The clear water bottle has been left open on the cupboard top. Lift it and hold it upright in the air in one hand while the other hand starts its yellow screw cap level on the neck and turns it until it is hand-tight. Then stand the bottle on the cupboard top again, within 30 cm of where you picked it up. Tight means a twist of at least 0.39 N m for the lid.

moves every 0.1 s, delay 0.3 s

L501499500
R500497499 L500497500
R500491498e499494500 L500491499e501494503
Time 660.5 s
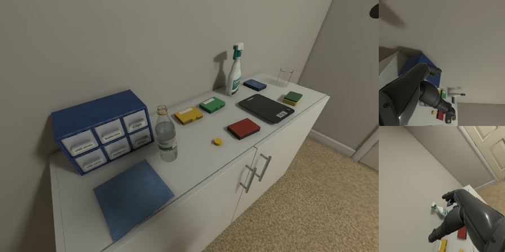C539 R568507316446510584584502554096t515488623i521606624m504606625r487607622l472604602e630552248 L420524307572493569561460432096t515512623i521394624m504394625r487393622l472396602e369588248

R501483498501500500500e498487498 L500484498501500500500e502487503
R501476498e497481497 L500476497e502480503
R501472498e496477498 L500472498e500474501
R500469499e496474498 L500469499e499470501
R500473500e497475497 L501473500e500473499
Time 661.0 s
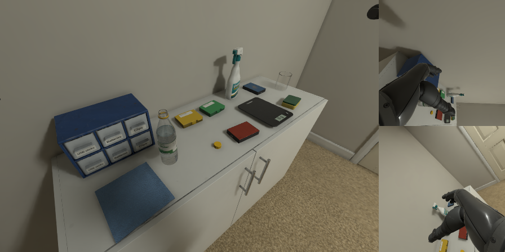C538 R568507318447509584584502554096t515488623i521606624m504606625r487607622l472604602e630553250 L420524309572493569561460432096t515512623i521394624m504394625r487393622l472396602e370589252

R500477501e498478496 L501477501e501477499
R501477501e498479496 L501477501e501478499
R501478501e498479495 L501477501e501479499
R501479501e499479495 L501478501e501478498
R501479501e498479496 L501478501e501478499
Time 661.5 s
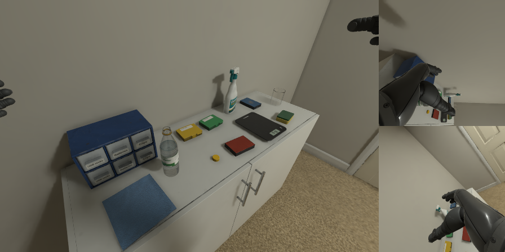C535 R569507325446509584584502554096t515488623i521606624m504606625r487607622l472604602e629555255 L421524315572493569561460432096t515512623i521394624m504394625r487393622l472396602e371589259

R501478502e498479498 L501478501e501478500
R501479502e498480498 L501479501e502479500
R501479502e498480498 L500479502e502479500
R501481501e499480498 L500479502e502480501
R501481501e499481498 L501480501499500500500e502481502
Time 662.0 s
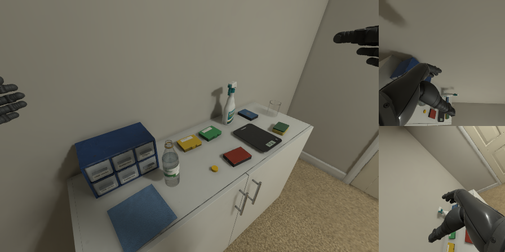C533 R570508330447509584584501554096t515488623i521606624m504606625r487607622l472604602e629557258 L422526320572493569561460432096t515512623i521394624m504394625r487393622l472396602e372590263

R501484502499500500500e499482497 L501483501e505484503
R501487502e500484496 L501486501e507489503
R501493502 L501493502e506496504
hold
hold
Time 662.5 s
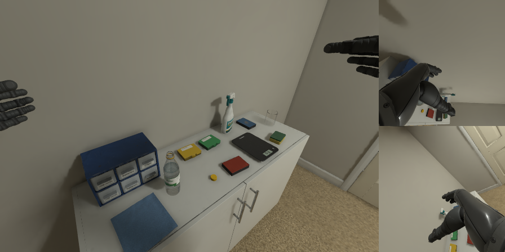C531 R571511333446510584584502554096t515488623i521606624m504606625r487607622l472604602e629559260 L423528324572493569561460432096t515512623i521394624m504394625r487393622l472396602e374593267

hold
hold
hold
hold
Ri501500500r500494501l500499500
Ri502500500m501500500r500467498l502482507
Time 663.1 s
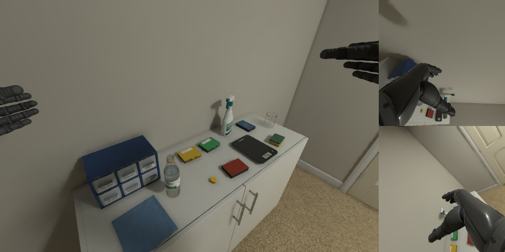C531 R571512334447510584584502554096t515488623i521606624m504606625r487607622l472604602e630560260 L423529324572493569561460432096t515512623i521394624m504394625r487393622l472396602e375594268

Rm502500500r502438474l505451500
Ri502500500m502500500r502444453l507437475
Rr503468451l505455455
Rl503483458
Rr500499491l500499479
Rr501500498l501500496
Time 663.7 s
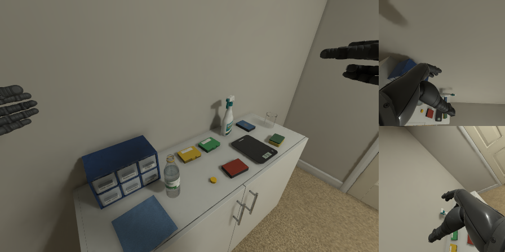C531 R571512334447510584584502554096t515488623i524605624m506606625r490541580l478539582e630560260 L423529324572493569561460432096t515512623i521394624m504394625r487393622l472396602e375594268

R499503501499500500500t500505501i500492501m500495500r500501496l501501497 L501501502t500496501i500505501m500505500r500505500l500503502
R497509504498499498500t500510501i500486501m500489500r500501496 L503505506500500501500
R494521509495498495500t500511501i500486501m500488500l500501498 L505511513500501502500i500505501m500505500r500505500l500503502
R490533514492497492500t500513500i500489500m500488500 L508518521500502503500t500496501m500501500r500503500l500503501
R487544518489497490500t500512500i500489500m500488500 L511525528501503504500t500489502i500505501m500501500
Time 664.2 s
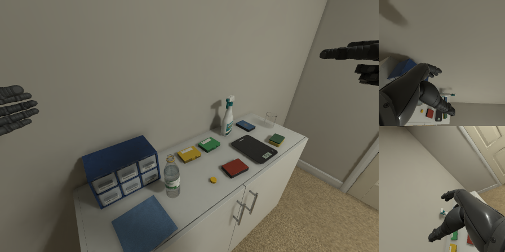C531 R570513334446511584584502554092t515493624i524597626m506601625r490540567l479539560e629560260 L423530325572494569561460432096t515509624i521399625m504398625r488397622l472398603e375595268

R484550521488496488500t500513500i500489500m500488500 L514531532501504505500t500497501i500501500
R483553522488496487500t500512500i500495500m500488500 L516534533501504505500t500493501i500503500m500503500
R482553522487496487500t500505500i500495500m500495500 L519536532501503505500t500504499i500498499m500501500l501501501
R482554521487496487500t500503500m500495500 L521538529502503505500m500501500
R483553521487496487500i500498500m500498500 L523538525502503504500
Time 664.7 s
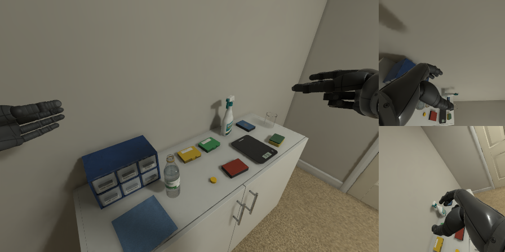C531 R564534342445533577581497559055t515512624i524580626m506582625r490540566l479539560e628564263 L429542337576498565560465428086t515502626i521403626m504400625r488400622l472401605e381605266

R483554521487496487500t500512499i499494499m500493499r500500498l500500498 L525540521503503503500i500499500l500499500
R482553522487496488500t500502500i500499500m500499500r500500499l501500500 L527540517503503503500
R482553521488496488500r500499500 L528541513503503503500
R481554521487496487500r500500501l500500501 L529541510504502502500e526526482
R482554521487496487500 L530542507504501502500
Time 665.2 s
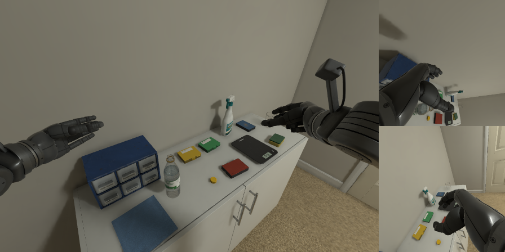C531 R555561352450559563576494565039t515520624i523575625m506575625r490540565l479539559e622570271 L440561348579500561558472424089t515505625i521401625m504401625r488400622l473402605e390618262

R481553521487496487500 L530542504505501502500
R482553521488496487500 L529542502505501502500
R481553521488496487500 L528543502505500502500
R481553521488496488500 L527544503504499502500
R481554522488496488500 L525545503504499502500
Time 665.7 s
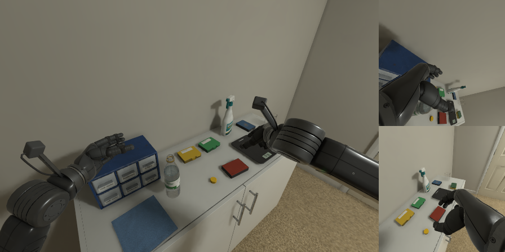C531 R548585360460579547571494570046t515516624i524577626m506577625r490540566l478539560e614574280 L452579351581499559557479421089t515505625i521401625m504401625r488400622l473402606e401628254

R481555522487496487500 L523547505504498503500e531512475
R481554522487496487500 L521547506505498504500
R480554521488496487500 L519547508505497504500
R480554521488496488500 L516547510504497504500
R481553521488496488500 L514545511504497505500
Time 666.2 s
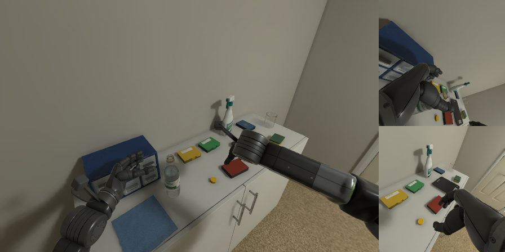C531 R539612370476593526564495576046t515516624i524577626m506577625r490540566l478539560e600579291 L464600353580498560559487420089t515505625i521401625m504401625r488400622l473402606e417637241

R482551521489496488500 L513542511503497505500
R484544518491497489500 L510535509503497504500
R488532512493498492500 L507524506502497503500
R493519507496499495500 L504515503
R498508503 L502505501
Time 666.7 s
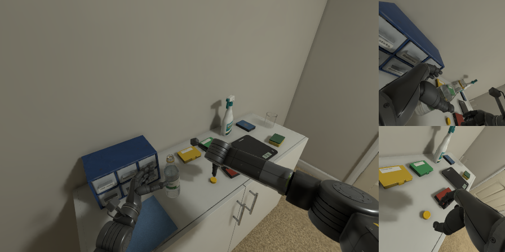C531 R530640380496600504558499582046t515516624i524577626m506577625r490540566l478539560e573583301 L472624359577499564564498423089t515505625i521401625m504401625r488400622l473402606e433640235

hold
hold
R500498499
hold
hold
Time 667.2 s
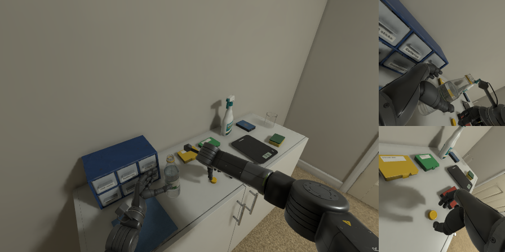C531 R529646382500600500557500582046t515516624i524577626m506577625r490540566l478539560e566585302 L473628360576500565565500424089t515505625i521401625m504401625r488400622l473402606e436641235

hold
R500497499 L501498498
hold
R501498499
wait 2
R500501499t500501500 L504499503
R500503499 L508500507
R501507499 L516501513
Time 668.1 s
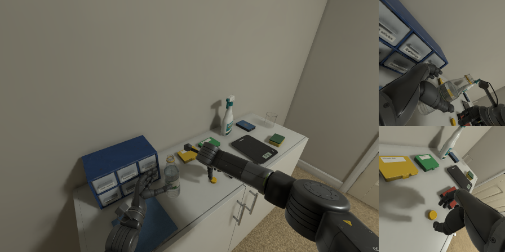C531 R529645382500600500557500582046t515516624i524577626m506577625r490540566l478539560e566584302 L473628360576500565565500424089t515505625i521401625m504401625r488400622l473402606e436641235

R502510500 L521503517t500498500i500503500m500503500r500503500l500503501
R502513500499499500500 L525503520t500496500i500506500m500505500r500505500l500504502
R501515500 L525503521m500505500r500505500
R501514499 L522502518t500497500i500504500m500504500r500505500l499500500
R501512499e497502500 L518500514500500501500t500498500m500501500r500503500
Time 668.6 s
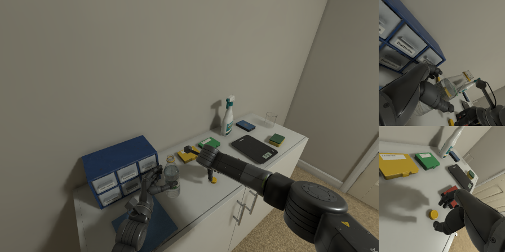C531 R529649383500600500557500582045t515517624i524577626m506577625r490540566l478539560e565586302 L480629366576500565565500424085t515503625i521404625m504403625r488403622l473406607e443642241

R501509499e498500500 L512499509t500487501i500508501m500504500e506499511
R500505500 L508498505t500500499i500501500m500501500
R500502500 Lt500492500i500505500m500503500
R500500499 L501499500t500505499i500496499m500499500
Li500497500
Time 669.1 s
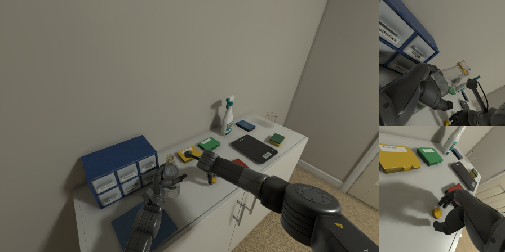C531 R529655383500600499556500583045t515517624i524577626m506577625r490540566l478539560e563587301 L488629373576500565565500424069t515494625i521412626m504408625r488407622l472406607e450641248

hold
hold
Ll500501500
Lt500497500i500502500m500503500r500503500l500506502
R500501499 Lt500491500i500508500m500508500r500508500l500505502
R500503499 Lt500488500i500511500m500512500r500512500
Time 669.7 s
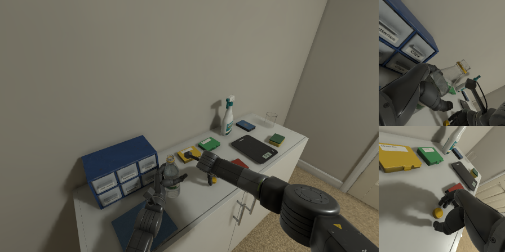C531 R529655383500600499556500583045t515517624i524577626m506577625r490540566l478539560e563587301 L488630373576501565565500424076t515498624i521408626m504408625r488407622l472406607e450641248

R500506499 Lt500488500i500511500m500512500r500512500
R500505499 Lt500489500i500511500m500512500r500512500
R501506499 Lt500502500i500512500m500512500r500512500l501500500
R501499499 Lt500502500m500507500r500507500
Lt500498500i500499500m500497500r500502500
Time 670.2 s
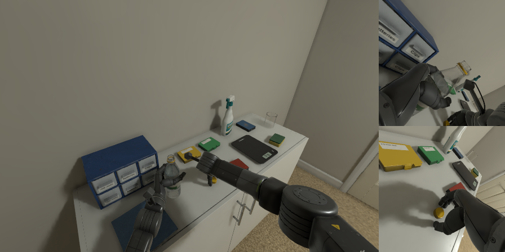C531 R529657383500600499556500583045t515517624i524577626m506577625r490540566l478539560e562588301 L488630373576500565565500424052t515487624i521420626m504420625r488420622l472410609e450641248

hold
R501499499 Lt500492500i500499500m500499500r500502500
Li500502499
hold
Rt500505500i500494500m500495500 Lt501479496i500509498m500505498l500501500
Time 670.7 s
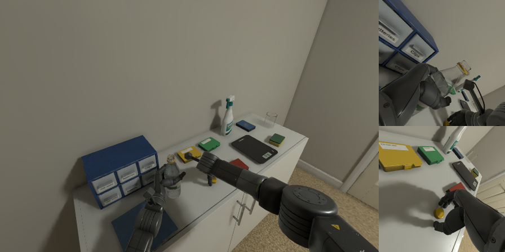C531 R529657383500600499556500583045t515517624i524577626m506577625r490540566l478539560e562588301 L488630373576500565565500424046t515486625i521425626m504424625r488428622l473409609e450641248

Rt500510500i500489500m500489500 Lt502464489i499517496m500509497l500502501
Rt500511500i500487500m500488500 Lt503457483i499521494m500511496l500504501
Rt500503500i500497500m500498500 Lt502463486l500505502
Rt501515496i499492497m500494497r500500498l501500499 Lt501467488i500521494m500505499r500502500l501506502
Rt503531488i497484494m500487494r500500497l501500497 Lt501470489i500522494l501506501
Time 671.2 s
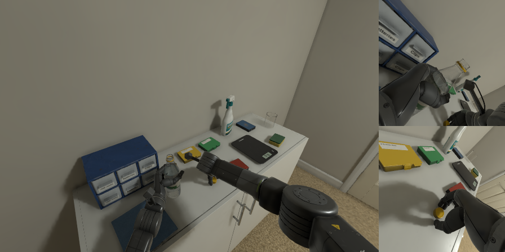C531 R529657383500600499556500583032t515523624i524570626m506570626r490540566l478539560e562588301 L488630373576501565565500424029t517475623i521430624m504433623r488431622l472409609e450641248

Rt505541481i497477492m499481491 Lt501469489i500521495l501506502
Rt505538482i497478492r500500497l501500497 Lt501468488
Rt505538482i497476492m499481492r500500497l501500498
Ri496476491l500500498
Rt505536483m501483493r500500497l500500498
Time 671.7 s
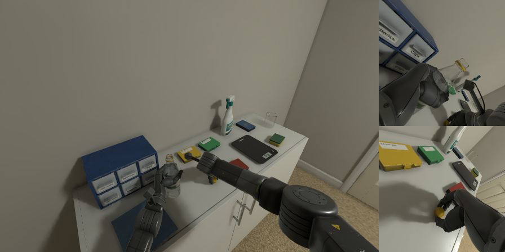C531 R529657383500600499556500583022t515530623i525567625m505565624r490540563l479539557e562588301 L488630373576501565565500424024t517473622i521431623m504437622r488432622l473411609e450641248

Rt504534485i496479492m501485493l500500498 Lr500501500l501505501
Rt504531487i496480493m501486494r500501497l500501498
Rt503528489i496482494m501488495l500501498 Lt500468489m500503499r500506498
Rt503527489i496483494r500501498l500501498 Le495500501
Rt503526490m500489495r500501498 Le489500503
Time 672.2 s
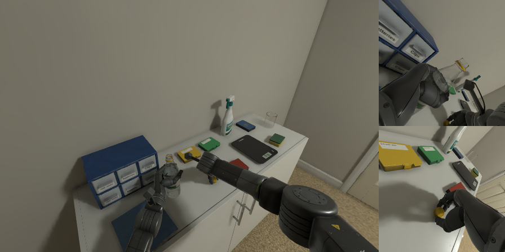C531 R529657383500600499556500583021t515529624i525567625m505565624r490540559l479540553e562588301 L488630373576501565565500424023t517473622i521431623m504437622r488432622l473412609e450641248

Ri497483495m500489496l500501499 Le484500504
Rr499501499 Le483500505
Le482500506
Le480499507
Rt503524491r500502499 Le478498508
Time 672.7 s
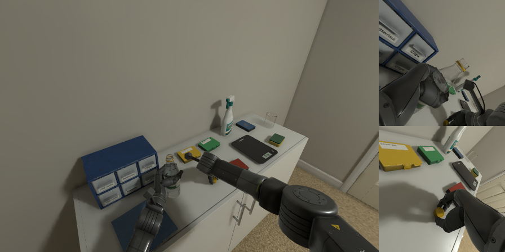C531 R529657383500600499556500583022t515529623i525567625m505565624r490541557l478541551e562588301 L488630373576500565565500424024t516473622i521431623m504438622r488434621l473413609e447641249

Rt503524492i497484495 Le475497509
Rt503523492m500489496 Le473496512
Lt500469489i499520495m500503498e469494515
R500497499m500490496 L500498499e469492516
R500492499501498501500t503525491m500489495 L500496499e475492514
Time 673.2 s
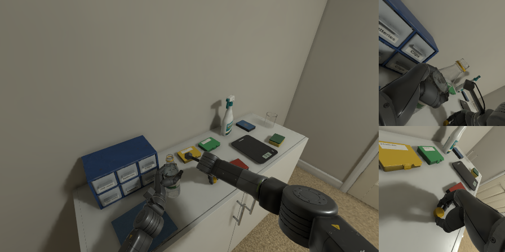C531 R529657383500600499556500583023t515528624i525567626m506565625r490543556l478542551e562588301 L488629373576500565565500424024t516473622i521431623m504438622r488434621l473413609e435640254

R500483498501495501500t503526490i496483494 L500492499e483494511
R500470497501491501500 L500487499e487495509
R500458495500488500500t503527490i497482494m500488495 L502481498
R499449493500485500500t504529489 L503478497
R498444491500483500500t503530489i497481494m500487495 L505477494
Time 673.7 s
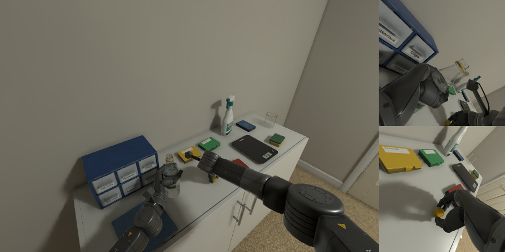C531 R529652382500600500551500586023t515528624i524567625m506565624r490543556l478542551e567586301 L488628373576500565565500424024t515473622i520431623m504438622r487434621l473412609e425637259

R497442490500482500500 L509480489500499501500
R496442487500482500500 L513484483
R494445481499482500500t503528489i497482494m500488495 L519489477500498500500e511505491
R493448474499482500500 L523493473500498500500e516507486
R491452467499482501500t503527490i498483494m500489495 L526495470500497500500e521508483
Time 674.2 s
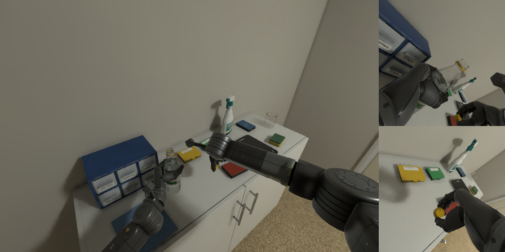C531 R527626379500600501527499596023t515528624i524567626m506565624r490543556l478542551e581573301 L491619370575500566566500425024t515473622i520431623m504438622r487434621l473412609e423637261

R490454462500482500500 L527495469i500519496m501504498l500502500
R489455460500482500500 L526495469500497500500
R489456460500482500500e517484492 L525495471
R488457461499482500500 L523496472500498500500
R487461461499482500500 L521496476500498500500t503470490i500521495l499503501
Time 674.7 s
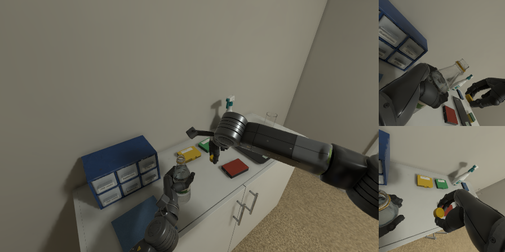C531 R523606366500600501500499600023t515528624i525566625m506565624r490543556l478542551e590564299 L501617358573500568568500427024t515473622i520431624m504438622r487434621l473413609e430639254

R483468462499483500500 L517497479
R479478464499484500500 L513497484e510502491
R476489469499486500500 L509498488e505501495
R476497474500488500500 L506498492e504501497
R480500481500491501500 L504497495e503500497
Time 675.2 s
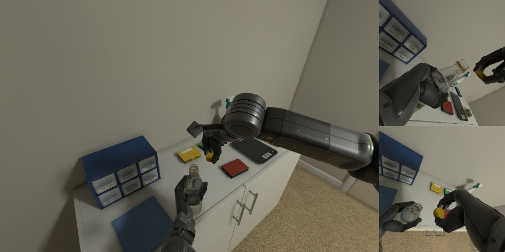C531 R517588348500600501471499596023t515528624i525566625m506565624r490543556l478542551e596556296 L510616347570500571571500430024t514473622i520431624m505438622r487434621l472413609e440641245

R487501488500495501500 L502498497t504469490i500520495l500501500e501500499
R494500494 L501498498
hold
hold
hold
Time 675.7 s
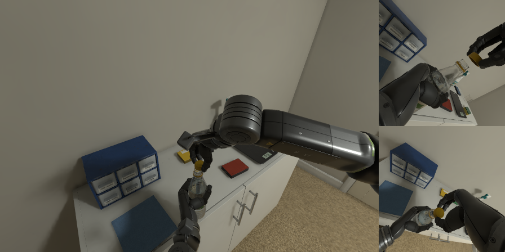C531 R508587338499600501457499590023t515528624i525566625m506565624r490543556l478542551e594555297 L513616344571500571571500429024t514473622i520431624m505438622r487434621l472413609e442642243

hold
hold
hold
hold
L499499500
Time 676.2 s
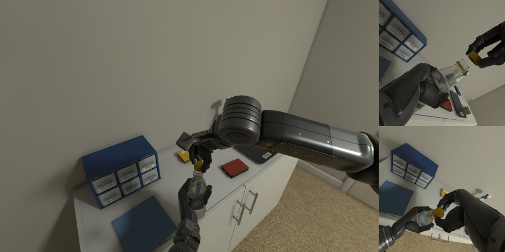C531 R508587338499600500457499590023t515528624i525566625m506565624r490543556l478542551e594555297 L513616344571500571571500429024t514473622i520431624m505438622r487434621l473413609e442642243

hold
Lt505470490i500519496m500505497
hold
hold
R499499500
R498501501500500499500
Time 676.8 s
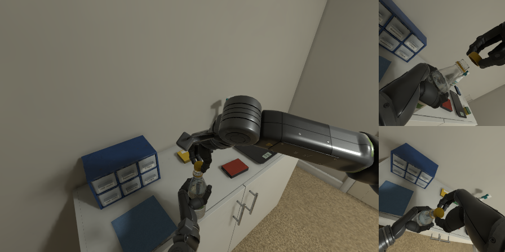C531 R508587338499600500457499590023t515528624i525566625m506565624r490543556l478542551e594555297 L512616344571500571571500429024t515473622i520430624m505438622r487434621l473414609e442642243

R497503501
R497505501499499499500
R498505501
R499505500
R500505499
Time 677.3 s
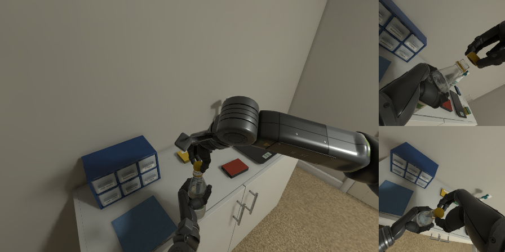C531 R507588339500600500457500590023t515528624i525566625m506565624r490543556l478542551e593556297 L512616344571500571571500429024t515473622i520430624m505438622r487434621l473414609e442642243

R500505498
R500505499
R500505499
R500505499
R500505499t504528489m499490496
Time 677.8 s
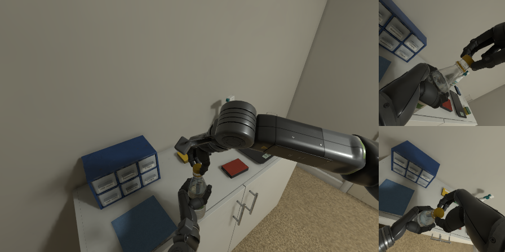C531 R507590339500600499456501590023t515528624i525566625m506565624r490543556l478542551e593557297 L512616344571500571571500429024t515473622i520430624m505438622r487434621l473414609e442642243

R500505499
R500498499t504530488i497483494m499489496 L500498499
R500498499
hold
hold
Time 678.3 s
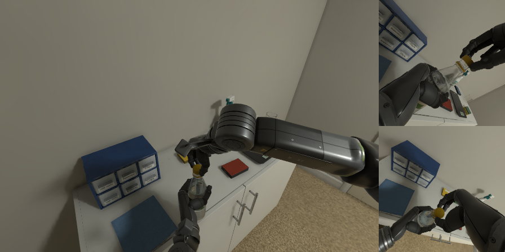C531 R507591339500600500456500590022t516528624i525566625m505564624r490543556l478542551e593557297 L512616344571499571571499429024t515473622i520430624m504438622r487434621l472414609e442642243

hold
hold
R500499499t504530488i496481493
R500496499
R500496499501501500500
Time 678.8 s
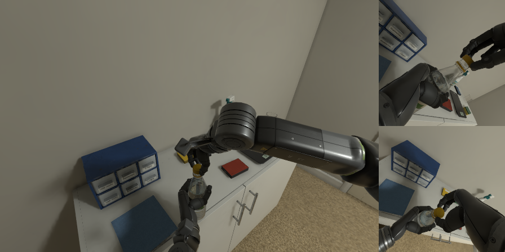C531 R507591339500600500456500590022t516528624i525566625m505565624r490543556l478542551e593557297 L513616344571500571571500429024t515473622i520430624m504438622r487434621l472414609e442642243

R499497500
R499500500
R500502500
R500504500t503531488
R500505499
